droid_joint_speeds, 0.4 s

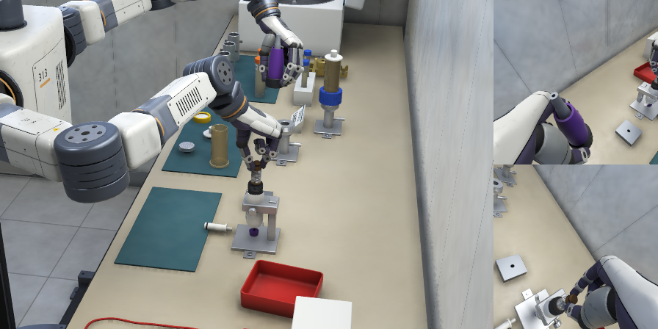R joints 97 36 -89 108 -108 67 -133, 552 -47 180, -1 0 -100, 86 50 -1, 1, tips 15 35 124, 16 59 125, 6 44 68, -9 40 61, -20 39 55. L joints 99 69 -86 101 108 -60 20, 551 255 236, -13 -39 -91, -94 34 -1, 31, tips 15 -23 124, 24 -69 125, 6 -70 125, -10 -42 56, -22 -41 51. Torso joints 596. Camera 712 -1379 897, -12 87 -47, 99 15 2

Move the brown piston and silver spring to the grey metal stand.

[0.01, -0.01, 0.01, -0.01, 0.02, 0.01, -0.01, 1.00, 0.000, 0.000, 0.000, -0.001, 0.002, 0.002, 0.000, 0.000, -0.008, 0.000, 0.002, -0.008, -0.001, -0.001, -0.003, 0.00, 0.00, 0.00, -0.01, 0.00, 0.00, 0.00, 0.83, 0.000, 0.000, 0.000, 0.000, 0.000, 0.000, 0.000, 0.000, 0.000, 0.000, 0.000, 0.000, 0.000, 0.000, 0.000, 0.000]
